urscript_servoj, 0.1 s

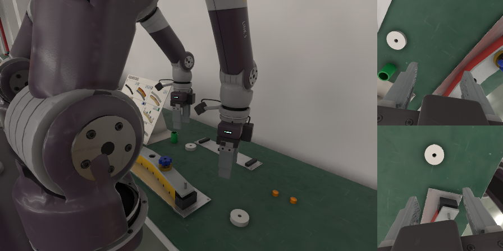R joints -7 16 27 109 1 29 72, 394 -144 168, 0 0 -100, -91 -42 0, 68. L joints -4 30 24 83 1 44 -62, 496 157 168, -1 -1 -100, -91 -42 1, 68. Torso joints 741. Base. Camera 8 -414 453, 63 69 -37, 74 -67 2
servoj([-0.1309, 0.2712, 0.4647, 1.8975, 0.0105, 0.5101, 1.2538]) # right
rq_move(71) # right
servoj([-0.0686, 0.5252, 0.4193, 1.4463, 0.0137, 0.7607, -1.0748]) # left
rq_move(71) # left
set_torso([0.741])
set_base([0.000, 0.000, 0.0000])

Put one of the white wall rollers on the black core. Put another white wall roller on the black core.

servoj([-0.1029, 0.3404, 0.4957, 1.8590, -0.0036, 0.4439, 0.9241]) # right
servoj([-0.0291, 0.6747, 0.3866, 1.3081, 0.0172, 0.7799, -0.8024]) # left
